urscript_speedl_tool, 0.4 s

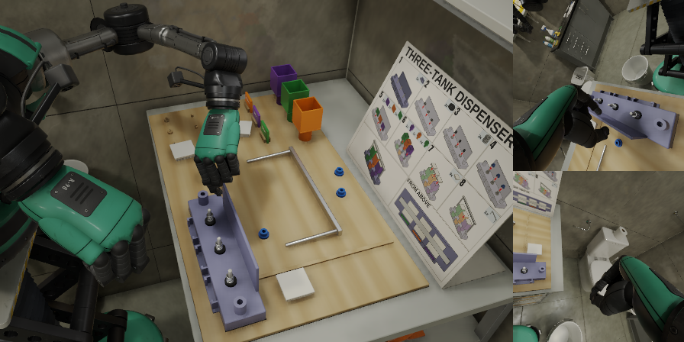R -143 408 292, 0 100 1, 95 1 -31, 0, tips 16 37 123, 17 49 125, 7 44 68, -10 41 61, -22 40 55. L -62 575 592, 22 97 -8, 34 0 94, 13, tips 15 -27 124, 15 -67 126, 7 -43 74, -9 -41 66, -22 -39 59. Base. Camera 729, 0 68 73, 100 0 0

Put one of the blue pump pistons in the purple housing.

speedl(in_tool([0.000, 0.000, 0.000, 0.00, 0.00, 0.00]), a=5) # right
rq_move(255) # right
set_thumb([0.000, 0.000, 0.000]) # right
set_index([0.000, 0.000, 0.000]) # right
set_middle([0.000, 0.000, 0.000]) # right
set_ring([0.000, 0.000, 0.000]) # right
set_little([0.000, 0.000, 0.000]) # right
speedl(in_tool([-0.114, 0.032, 0.145, -0.13, -0.01, -0.51]), a=5) # left
rq_move(219) # left
set_thumb([0.000, 0.000, 0.000]) # left
set_index([0.000, 0.000, 0.000]) # left
set_middle([0.000, 0.000, 0.000]) # left
set_ring([0.000, 0.000, 0.000]) # left
set_little([0.000, 0.000, 0.000]) # left
set_base([0.000, 0.000, 0.000])
